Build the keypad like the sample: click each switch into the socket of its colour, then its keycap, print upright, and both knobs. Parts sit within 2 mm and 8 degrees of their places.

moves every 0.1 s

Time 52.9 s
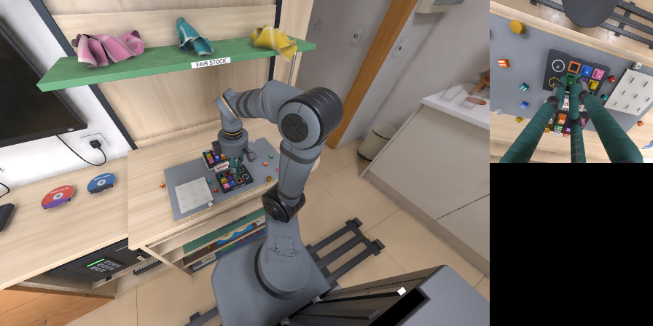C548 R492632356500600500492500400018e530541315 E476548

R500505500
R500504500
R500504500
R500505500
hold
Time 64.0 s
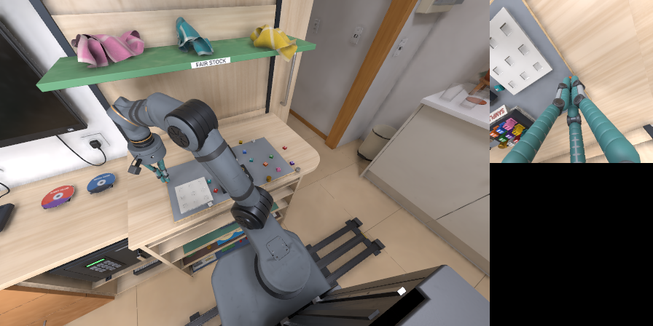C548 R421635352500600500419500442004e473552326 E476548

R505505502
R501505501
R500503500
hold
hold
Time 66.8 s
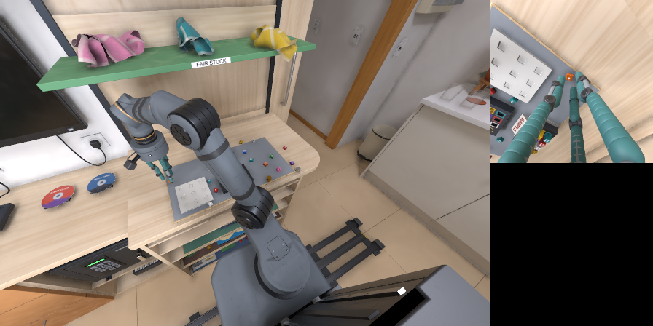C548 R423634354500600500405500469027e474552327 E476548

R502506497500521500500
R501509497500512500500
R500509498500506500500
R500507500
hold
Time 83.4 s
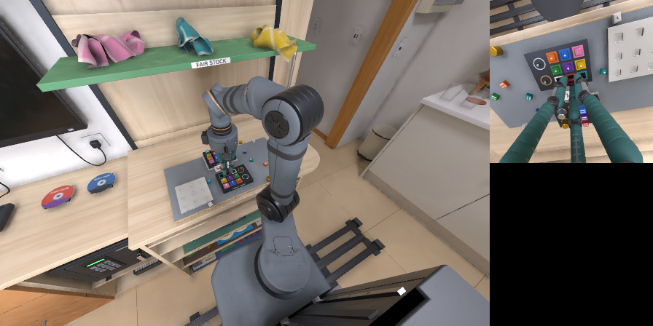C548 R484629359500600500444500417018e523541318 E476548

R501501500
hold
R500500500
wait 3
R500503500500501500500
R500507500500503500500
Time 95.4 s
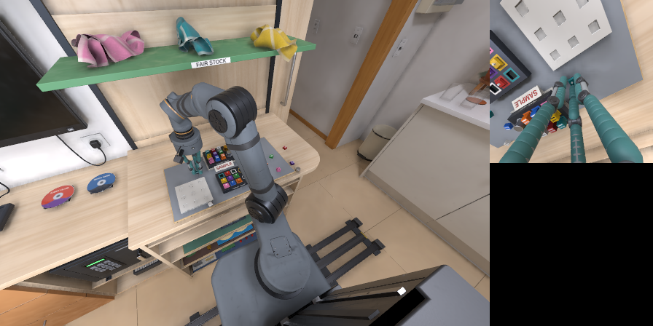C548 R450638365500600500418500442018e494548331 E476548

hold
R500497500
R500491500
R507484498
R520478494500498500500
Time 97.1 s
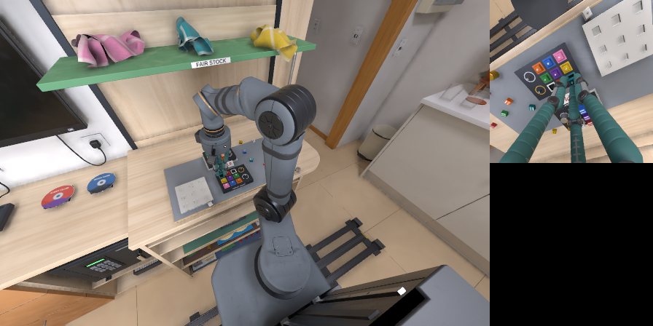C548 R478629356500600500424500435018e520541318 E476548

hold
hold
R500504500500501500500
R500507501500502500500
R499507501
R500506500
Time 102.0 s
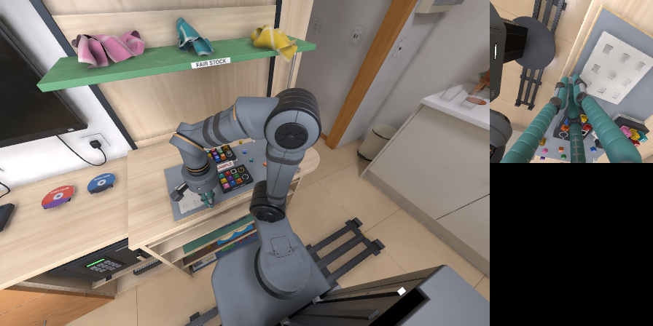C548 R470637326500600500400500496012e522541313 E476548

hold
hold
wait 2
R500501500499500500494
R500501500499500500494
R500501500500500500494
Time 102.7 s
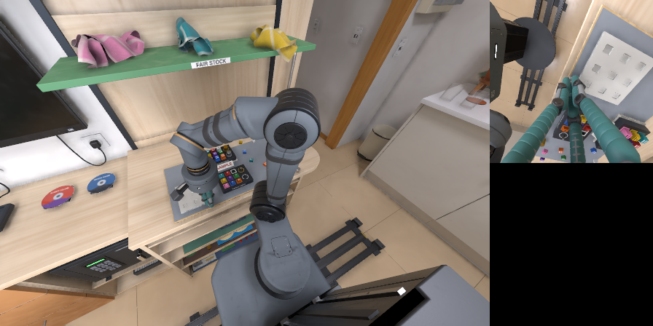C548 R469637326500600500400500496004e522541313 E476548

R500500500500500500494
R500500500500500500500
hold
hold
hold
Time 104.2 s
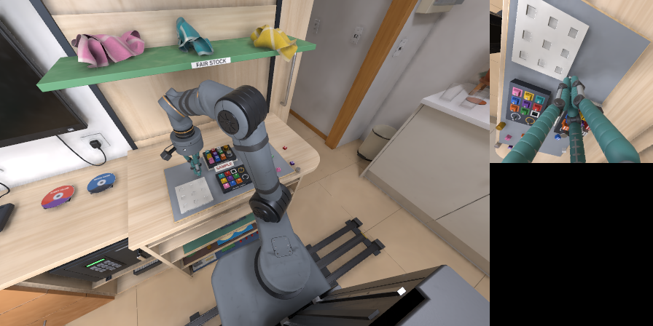C548 R452633361501600498400501496003e499546328 E476548

R488509525
R494510511
R498508502
hold
hold
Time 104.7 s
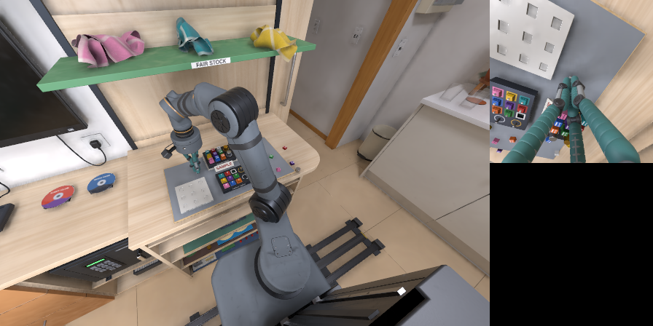C548 R450637366500600500400500496003e495549332 E476548

hold
R500500500500500500510
R500500500500500500508
hold
hold
R500498500
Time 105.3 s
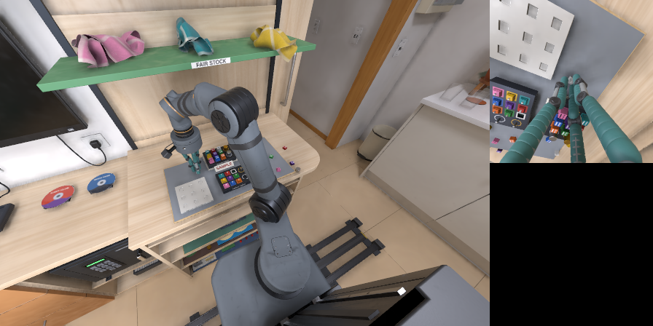C548 R450637366500600500400500496014e495548332 E476548

R500493500
R501489503
R503490508
R503495509
hold
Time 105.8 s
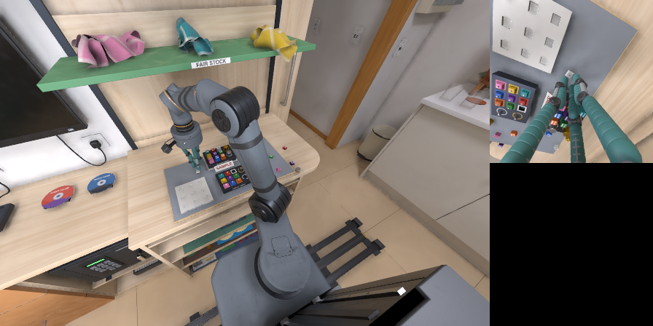C548 R450633368500600500400500496014e495548333 E476548

R500500501
R500499500
hold
hold
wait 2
R500502498500488500515
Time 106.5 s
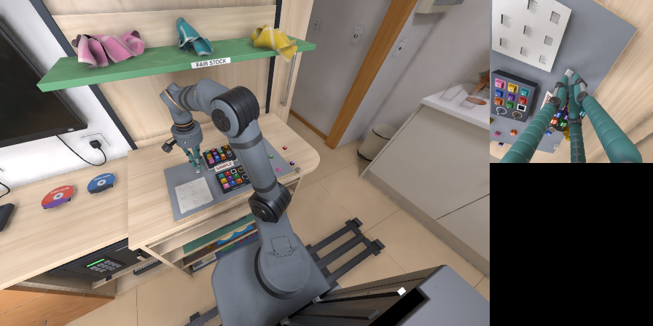C548 R451633369500600500400500496014e495548333 E476548

R499503495500476500500
R499504494500471500500
R500504494500472500500
R500507496500480500500
R500509497500489500500
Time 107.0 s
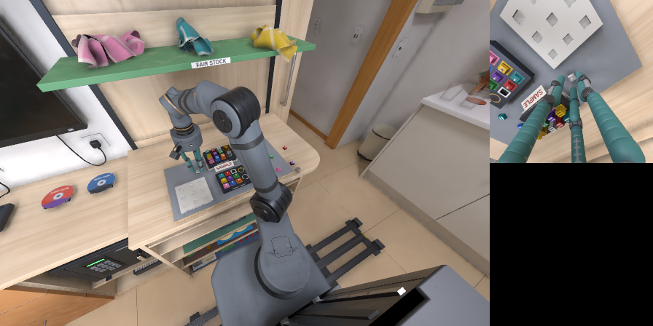C548 R450635366500600500412500452029e496548332 E476548

R500509499500495500500
R500507500
hold
hold
hold
hold
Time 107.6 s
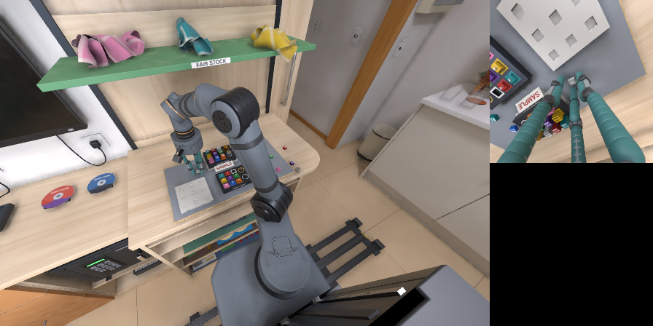C548 R450638366500600500414500449029e495549333 E476548

hold
R500500500500500500481
hold
R500501500
hold
hold
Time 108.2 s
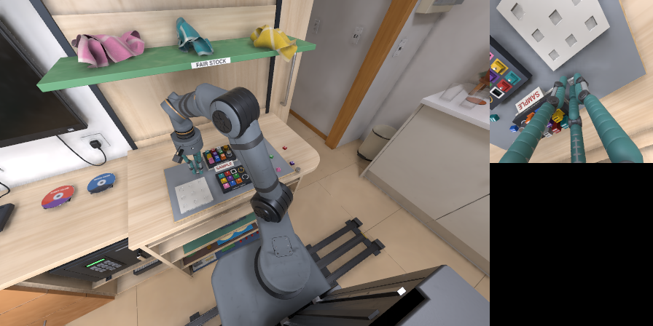C548 R450638366500600500414500449019e495549333 E476548

hold
hold
hold
R500497500
R500491500
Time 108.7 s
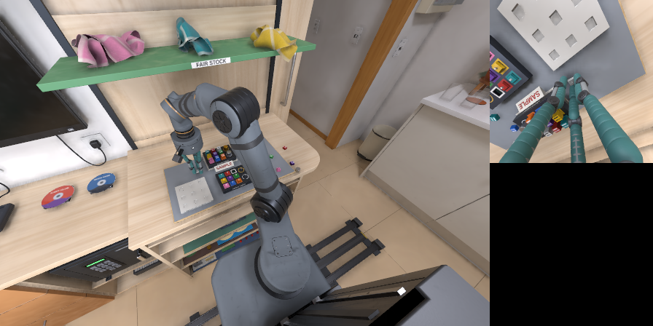C548 R450637366500600500414500449018e496549332 E476548

R503483500500504500500
R510477499500510500500
R522475498500520500500
R536478498500533500500
R545485497499543500500
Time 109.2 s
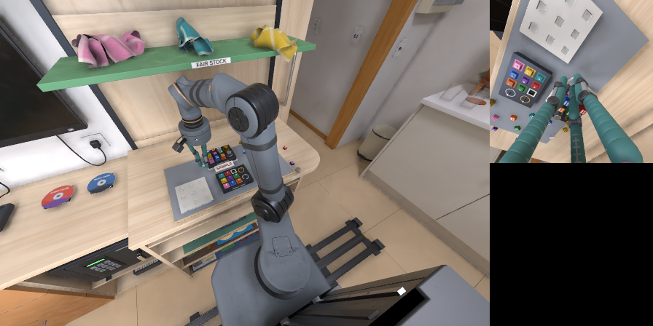C548 R460626365499600501403500477018e505545328 E476548

R549492496499547500500
R548498496499547499500e535495486
R545502496499544499500
R539506497499538499500
R529509498499531499500
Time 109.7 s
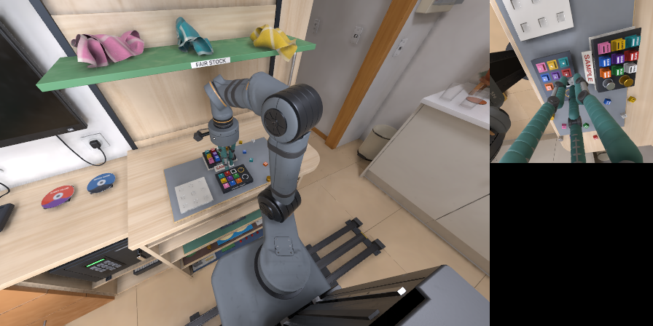C548 R486626363499600500421499561018e522541319 E476548

R519510499500523499500
R510508499500514499500
R504505499500507499500
R500503500500503500500
hold
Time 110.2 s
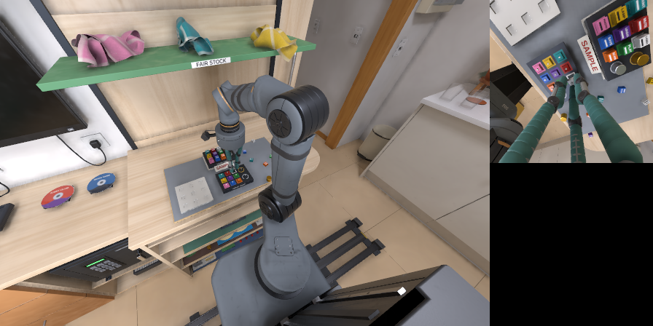C548 R490629362500600500435500576018e525541318 E476548

hold
hold
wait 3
R500503500500504500500
R501507500500507500500
R501507500500505500500
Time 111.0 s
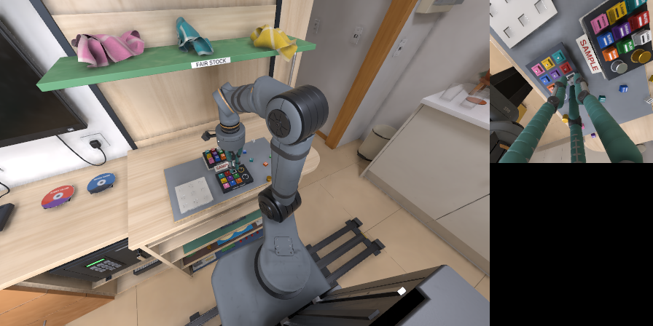C548 R490631362500600500439500579018e524541318 E476548

R500506500
R500505500
R500505500
R500504501
R500504500
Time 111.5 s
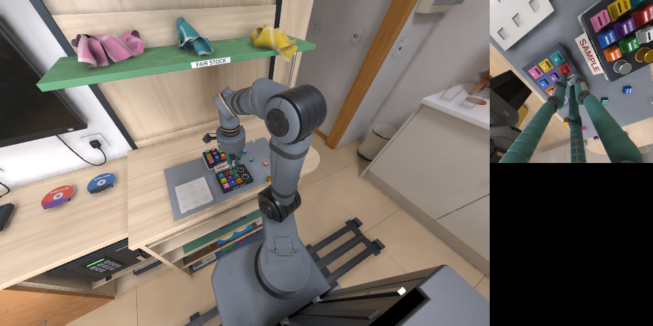C548 R490633362500600500440500580018e524541318 E476548

R500503500
hold
hold
R500505500
R500509500
R500509500
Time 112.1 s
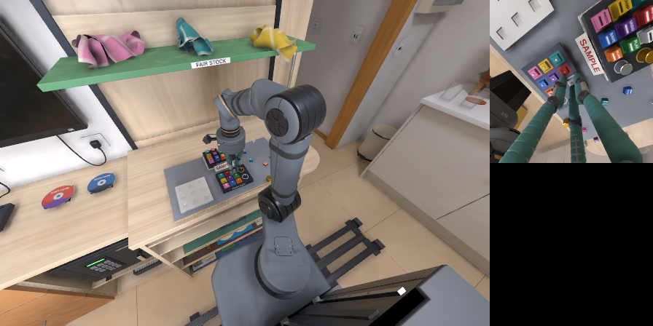C547 R490634363499600500440499580018e523541319 E476548

R500508500
R500504500
R500499500
hold
R500498500
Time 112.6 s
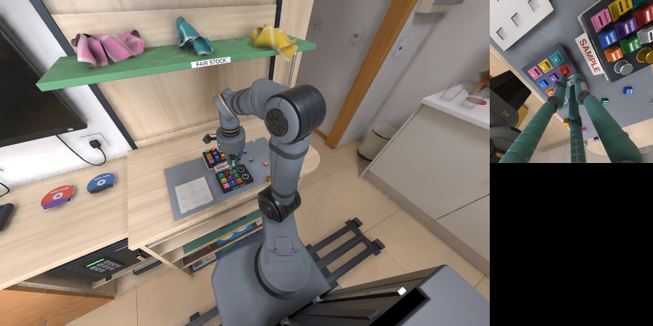C548 R490634362500600500440500580018e524541318 E476548

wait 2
R500498500500500500510
R500498500500500500503
R500495500
R500490500
R508486503
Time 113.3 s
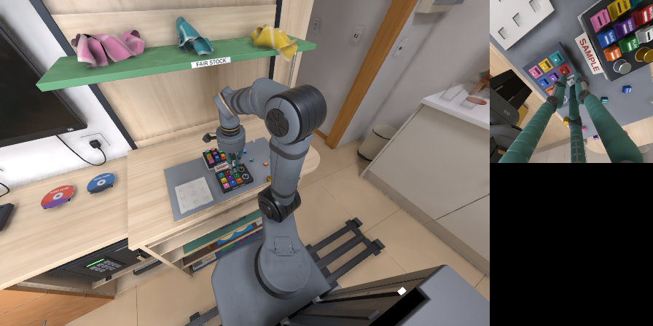C548 R490632362500600500440500580021e524541318 E476548

R523486509500499500500
R539494516500498500500
R551499522500497500500
R555501522500496500500
R552503520500496500500
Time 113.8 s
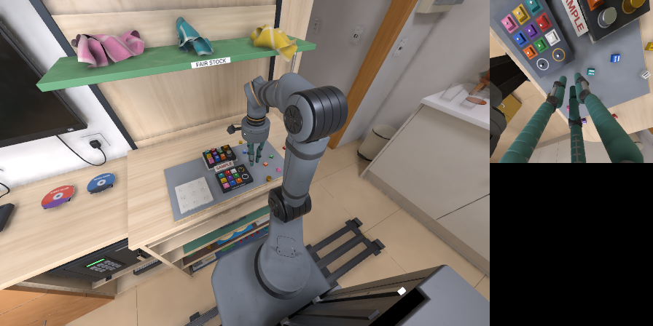C548 R514629372499600500436500577021e533541318 E476548

R545504518500496499500
R535505515500497499500
R525505511501498499500
R515505506
R507504502500499500500
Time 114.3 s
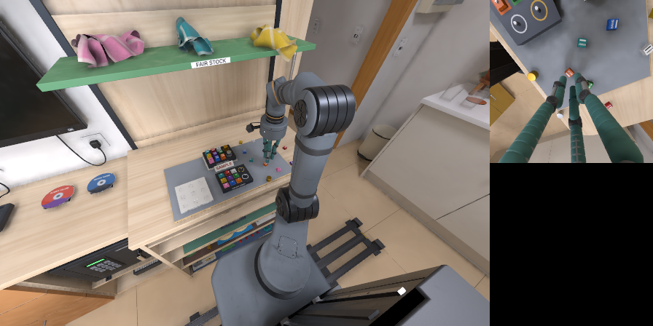C548 R528632378500600500433500574021e538542322 E476548

hold
hold
hold
R500500500
hold
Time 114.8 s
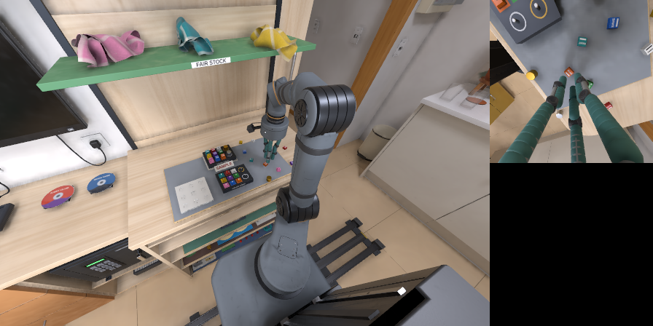C548 R529632378499600500432500573021e539542323 E476548

hold
hold
R495506497500500500510
R491512494
R493512496500499499500
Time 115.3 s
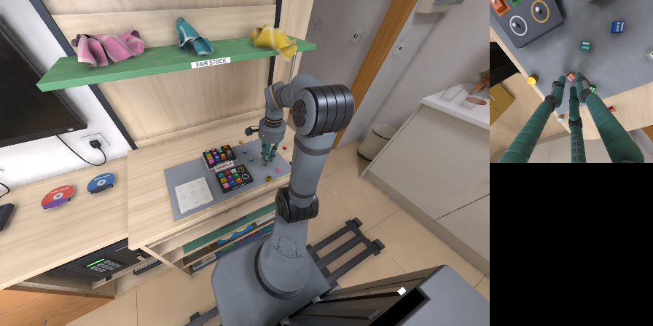C548 R527635376500600500432500573028e538542323 E476548

R497509498
R499506499
R500505500
hold
hold
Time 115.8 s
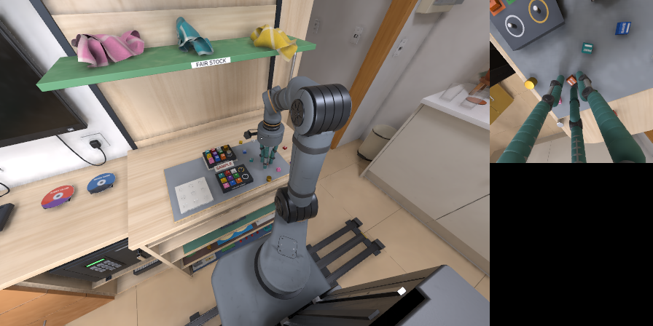C548 R527638376500600500431500573031e537542324 E476548

hold
hold
hold
R500500500500500500483
hold
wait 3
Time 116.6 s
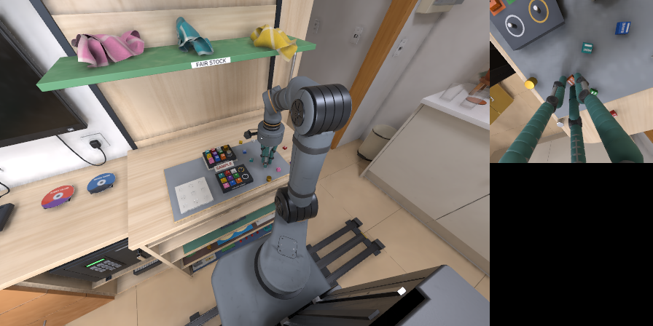C548 R527638376500600500431500573020e537542324 E476548

hold
R500501500500500500493
hold
R500497500
R500491500
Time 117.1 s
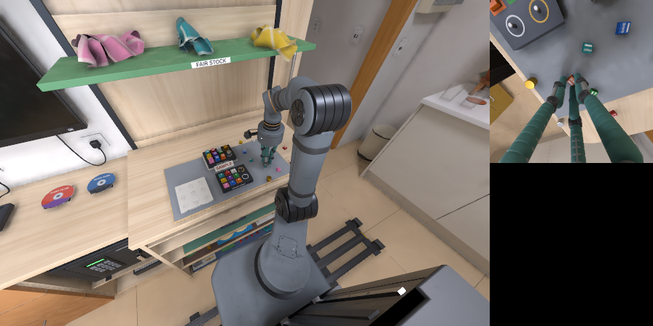C548 R527638376500600500431500573019e537542323 E476548

R494485495500501500500
R484481486500503500500e501498484
R472481476500506500500
R462484466500510500500
R457489462499512500500
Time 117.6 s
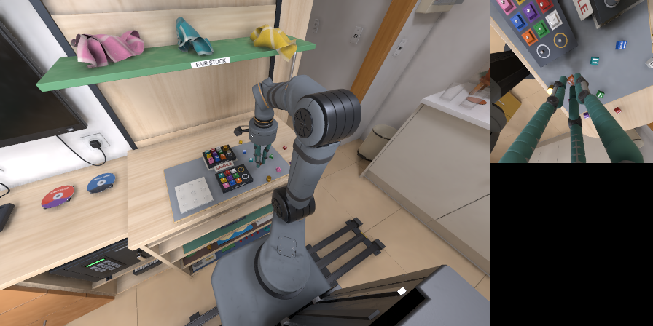C548 R515629367500600501439499579019e536541313 E476548

R458493463499512500500
R464497468499511501500
R471500473498509501500
R480502481498507501500
R487503489499504501500
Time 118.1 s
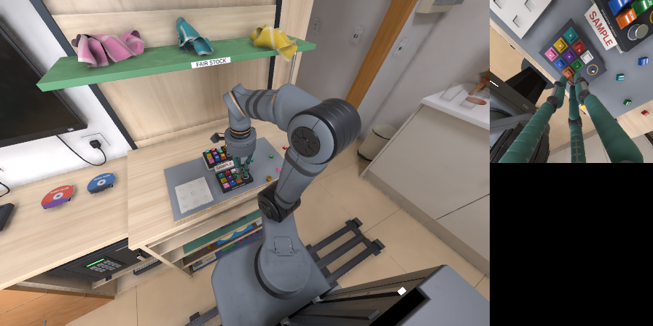C548 R498627351500600500454500589019e533542306 E476548

R494503495500502500500
R498501498500501500500
hold
R500500500
hold
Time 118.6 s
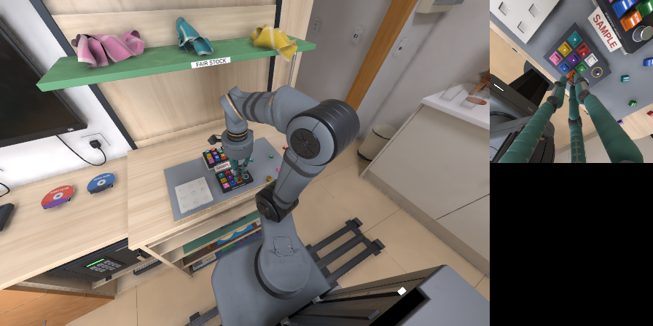C548 R496628349500600500456500590019e533542305 E476548

hold
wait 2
R500502501
R500503501500499500500
R500504501
R500505500
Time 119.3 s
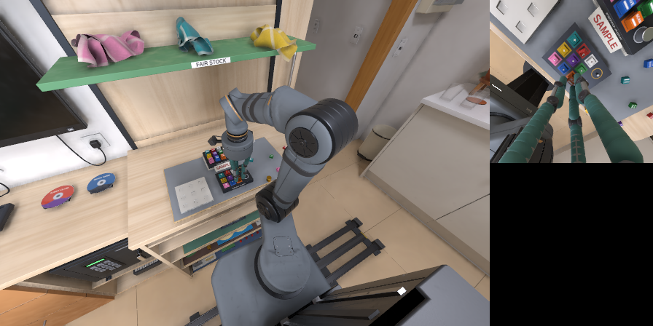C548 R496629350500600500455500590019e532542306 E476548

R500506500
R500506500
hold
hold
hold
R500501500500500500510
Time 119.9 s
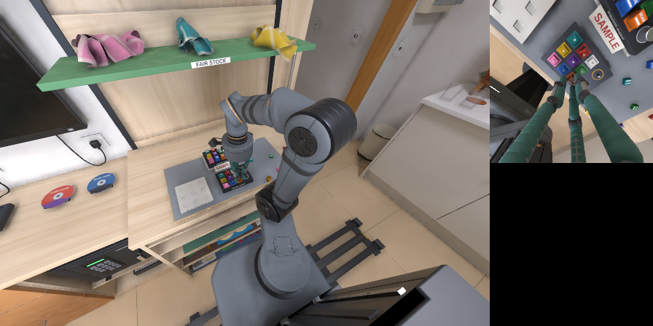C548 R496631350500600500455500589019e532542306 E476548

R500501500500500500504
hold
hold
R500498500
R500493500
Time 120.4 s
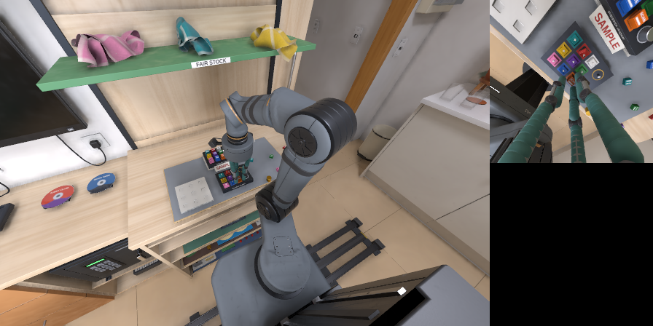C548 R496631350500600500455500589024e532542306 E476548

R500492501
R499495502
hold
hold
hold
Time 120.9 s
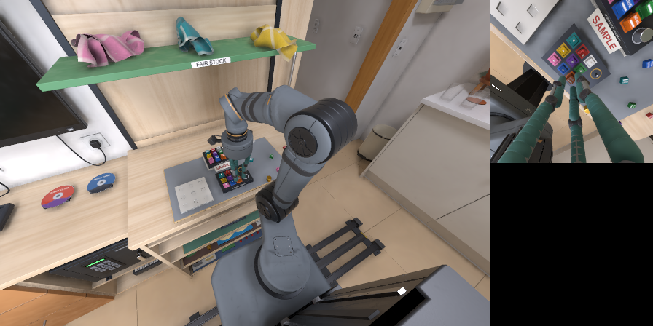C548 R496628350500600500455500590024e532542306 E476548

R500500500500500500485
hold
hold
hold
hold
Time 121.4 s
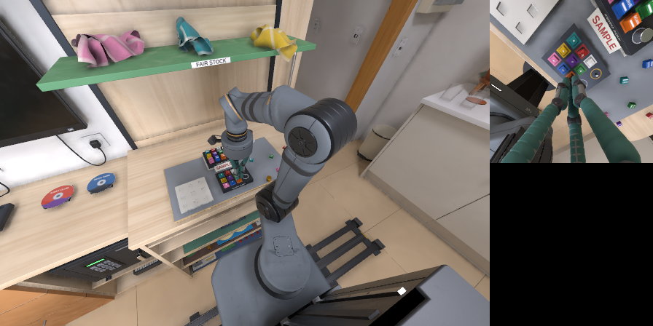C548 R496628350500600500455500590007e532542306 E476548

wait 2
R500502500
R500504500
R500505500
R500504500
hold
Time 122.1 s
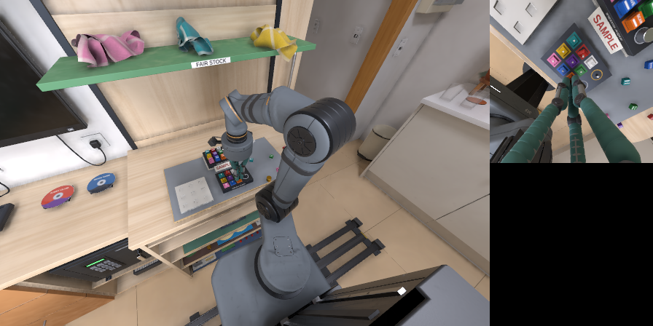C548 R496630350500600500455500589007e531542307 E476548

hold
hold
R500506500
R500511500
R500511500
hold
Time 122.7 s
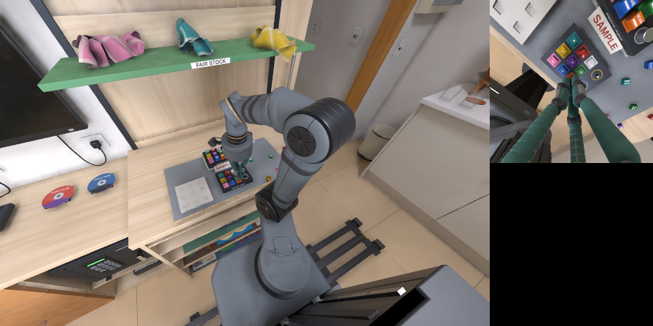C547 R495631351500600501455499589007e531542307 E476548

hold
R500500500499500500504
R502490503499499500500
R512487514500494500500
R525491525500487500500
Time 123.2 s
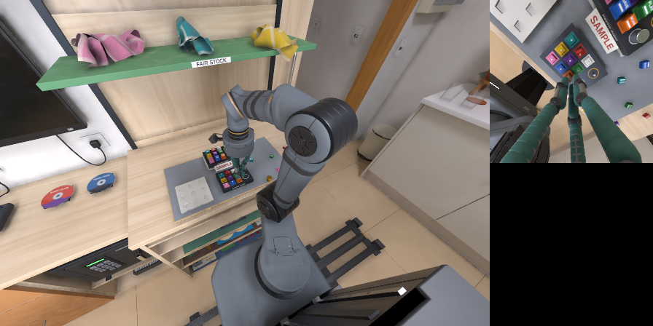C548 R498627353500600500452500588011e533542307 E476548

R535499538500476500500
R541503546500466500500
R544504548501459500500
R544505548501457500500
R541507545501459500500
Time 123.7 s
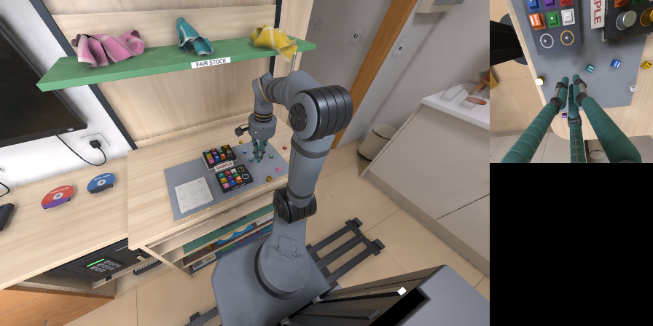C548 R519628376499600499409500542011e536542322 E476548

R537507541502462499500
R530506533502468499500
R523506526501476500500
R515506517501484500500
R509505510501490500500
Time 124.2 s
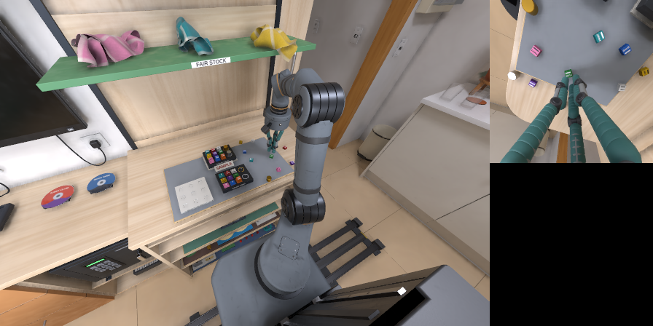C548 R535632392500600499400499491011e541546336 E476548

R503502504
R500501501501499499500
hold
hold
hold
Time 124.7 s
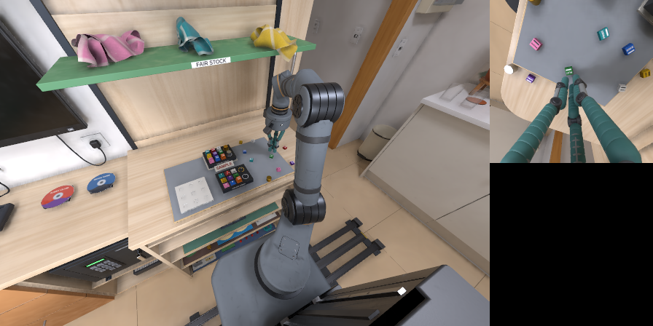C548 R536632393500600500401500486011e542546337 E476548

R500500500
hold
hold
hold
hold
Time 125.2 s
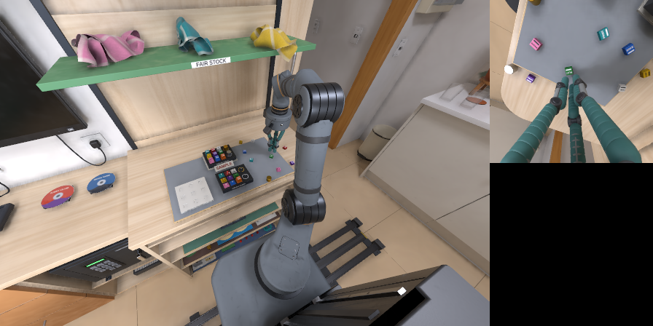C548 R535632393500600500401500486011e542546337 E476548

R499503496500500500520
R498506493
R498507491
R498507491500501500500
R499507494
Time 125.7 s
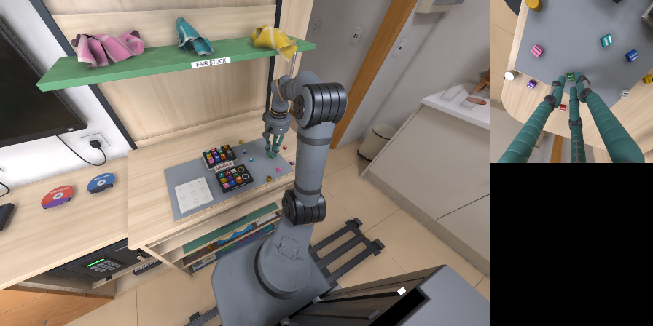C548 R535635390500600500401500487030e542545334 E476548

R499507497
R499506499
R500505499
R500503500
hold
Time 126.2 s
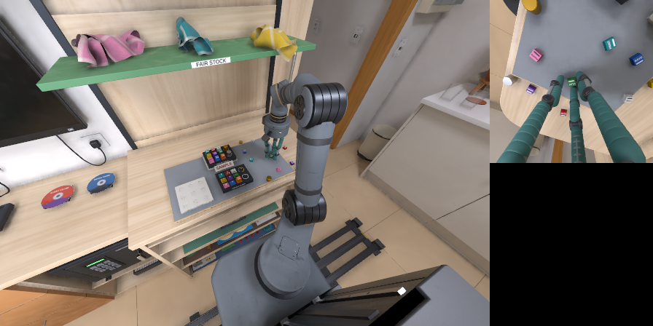C548 R534638389500600500401500487031e542545334 E476548

hold
hold
hold
R500500500500500500483
hold
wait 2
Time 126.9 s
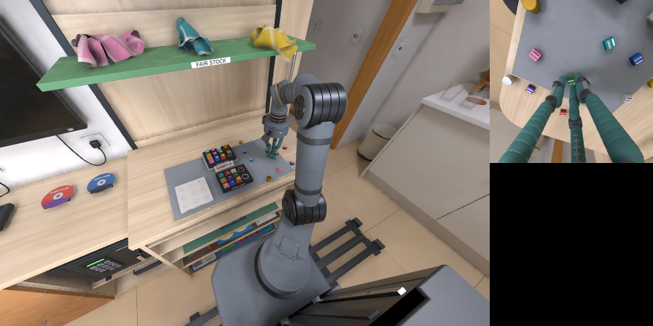C548 R534638389500600500401500487021e542546334 E476548

hold
hold
R500500500500500500493
R500500500500500500504
R500497500
